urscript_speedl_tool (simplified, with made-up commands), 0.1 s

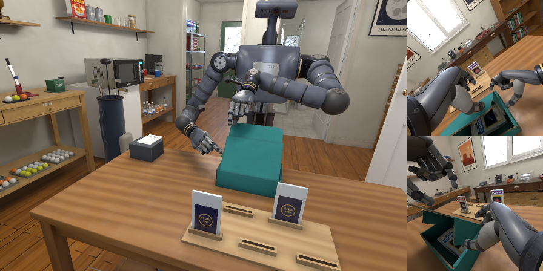R 74 355 794, 80 54 -27, -9 -33 -94, 41, tips 15 8 124, 15 85 125, 6 43 74, -9 40 66, -21 39 60. L 119 244 809, -18 95 -24, 38 30 87, 32, tips 15 -14 124, 15 -79 125, 7 -44 74, -10 -40 66, -21 -39 59. Base. Camera 477, 1 35 94, 100 -3 0

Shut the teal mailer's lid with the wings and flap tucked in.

right: speedl(in_tool([-0.023, 0.001, 0.003, 0.03, 0.60, 0.38]), a=5)
right: rq_move(133)
right: set_thumb([0.000, 0.000, 0.000])
right: set_index([0.000, 0.000, 0.000])
right: set_middle([0.000, 0.000, 0.000])
right: set_ring([0.000, 0.000, 0.000])
right: set_little([0.000, 0.000, 0.000])
left: speedl(in_tool([0.000, 0.000, 0.000, 0.00, 0.00, 0.00]), a=5)
left: rq_move(169)
left: set_thumb([0.000, 0.000, 0.000])
left: set_index([0.000, 0.000, 0.000])
left: set_middle([0.000, 0.000, 0.000])
left: set_ring([0.000, 0.000, 0.000])
left: set_little([0.000, 0.000, 0.000])
set_base([0.000, 0.000, 0.00])
